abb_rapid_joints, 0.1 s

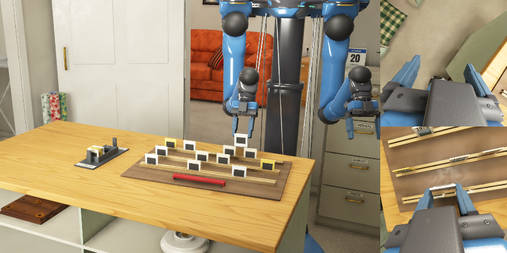R joints -24 0 131 -10 -108 20, 450 -91 116, 43 1 -90, -2 -100 -2, 49. L joints 21 -5 142 0 -109 0, 411 343 147, 45 17 -88, 36 -93 0, 94. Torso joints 698. Base. Camera 1997 205 629, -91 -30 -30, -31 95 1
T_ROB_R: MoveAbsJ [-24.2,0.3,131.4,-10.2,-107.9,20.4], vmax, fine, tool0;
T_ROB_R: g_MoveTo 49.2;
T_ROB_L: MoveAbsJ [21.2,-4.6,142.4,0.2,-109.4,-0.2], vmax, fine, tool0;
T_ROB_L: g_MoveTo 94.0;
Set_torso [698.2];
Set_base [0.0,0.0,0.0];

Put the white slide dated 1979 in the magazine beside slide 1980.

T_ROB_R: MoveAbsJ [-14.3,-0.6,132.2,-6.2,-106.5,13.3], vmax, fine, tool0;
T_ROB_R: g_MoveTo 44.3;
T_ROB_L: MoveAbsJ [21.2,-4.6,142.4,0.2,-109.4,-0.1], vmax, fine, tool0;
Set_base [0.2,0.0,0.0];
